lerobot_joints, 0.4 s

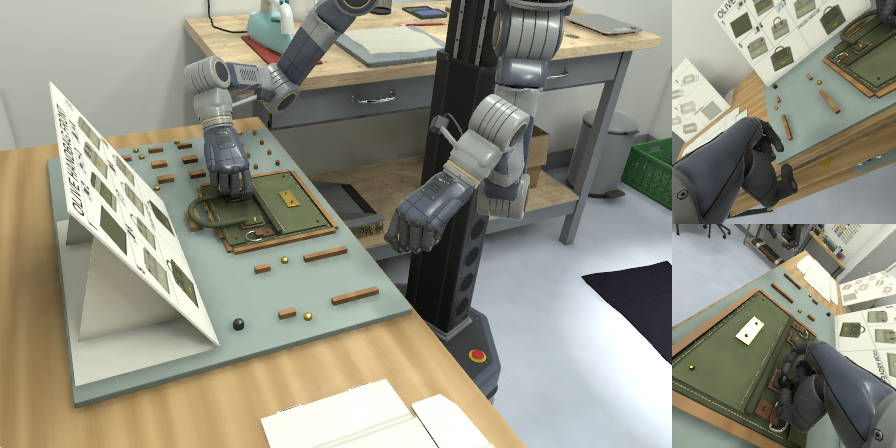R joints 43 39 -58 90 61 -84 -45, 480 -124 21, -1 -1 -100, 35 94 -1, 8, tips 12 31 106, 23 63 107, 6 45 69, -10 42 62, -21 41 56. L joints 40 15 -17 121 27 -102 -24, 418 272 75, 0 0 -100, -97 26 0, 10, tips 18 -29 107, 17 -65 108, 7 -43 74, -10 -40 66, -21 -39 60. Torso joints 553. Base. Camera 1077 736 640, -60 -58 -55, -72 70 4
{"right_j1.pos": 42.9, "right_j2.pos": 38.6, "right_j3.pos": -57.6, "right_j4.pos": 90.4, "right_j5.pos": 60.9, "right_j6.pos": -84.5, "right_j7.pos": -45.1, "right_grip.pos": 8, "right_thumb_x.pos": 12.1, "right_thumb_y.pos": 31.4, "right_thumb_z.pos": 105.6, "right_index_x.pos": 22.8, "right_index_y.pos": 63.2, "right_index_z.pos": 107.0, "right_middle_x.pos": 6.3, "right_middle_y.pos": 45.1, "right_middle_z.pos": 69.4, "right_ring_x.pos": -10.0, "right_ring_y.pos": 41.7, "right_ring_z.pos": 62.2, "right_little_x.pos": -21.2, "right_little_y.pos": 40.8, "right_little_z.pos": 55.8, "left_j1.pos": 40.4, "left_j2.pos": 14.7, "left_j3.pos": -17.3, "left_j4.pos": 120.6, "left_j5.pos": 26.6, "left_j6.pos": -101.6, "left_j7.pos": -24.1, "left_grip.pos": 10, "left_thumb_x.pos": 17.9, "left_thumb_y.pos": -29.1, "left_thumb_z.pos": 106.8, "left_index_x.pos": 17.5, "left_index_y.pos": -65.0, "left_index_z.pos": 107.8, "left_middle_x.pos": 6.6, "left_middle_y.pos": -43.2, "left_middle_z.pos": 74.3, "left_ring_x.pos": -9.8, "left_ring_y.pos": -39.9, "left_ring_z.pos": 66.4, "left_little_x.pos": -21.4, "left_little_y.pos": -38.7, "left_little_z.pos": 59.9, "t1.pos": 553.0, "forward.pos": 0.0, "left.pos": 0.0, "turn_left.pos": 0.0}

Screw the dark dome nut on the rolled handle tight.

{"right_j1.pos": 42.8, "right_j2.pos": 38.6, "right_j3.pos": -57.6, "right_j4.pos": 90.4, "right_j5.pos": 60.9, "right_j6.pos": -84.5, "right_j7.pos": -45.1, "right_grip.pos": 0, "right_thumb_x.pos": 9.9, "right_thumb_y.pos": 40.6, "right_thumb_z.pos": 104.5, "right_index_x.pos": 24.6, "right_index_y.pos": 53.6, "right_index_z.pos": 105.8, "right_middle_x.pos": 6.3, "right_middle_y.pos": 45.1, "right_middle_z.pos": 69.5, "right_ring_x.pos": -10.1, "right_ring_y.pos": 41.6, "right_ring_z.pos": 61.3, "right_little_x.pos": -20.9, "right_little_y.pos": 40.8, "right_little_z.pos": 55.9, "left_j1.pos": 40.4, "left_j2.pos": 14.7, "left_j3.pos": -17.3, "left_j4.pos": 120.5, "left_j5.pos": 26.6, "left_j6.pos": -101.6, "left_j7.pos": -24.1, "left_grip.pos": 11, "left_thumb_x.pos": 17.9, "left_thumb_y.pos": -29.2, "left_thumb_z.pos": 106.7, "left_index_x.pos": 17.4, "left_index_y.pos": -64.9, "left_index_z.pos": 107.7, "left_middle_x.pos": 6.6, "left_middle_y.pos": -43.3, "left_middle_z.pos": 74.5, "left_ring_x.pos": -9.8, "left_ring_y.pos": -39.9, "left_ring_z.pos": 66.3, "left_little_x.pos": -21.2, "left_little_y.pos": -38.7, "left_little_z.pos": 59.9, "t1.pos": 552.9, "forward.pos": -0.1, "left.pos": 0.0, "turn_left.pos": 0.0}
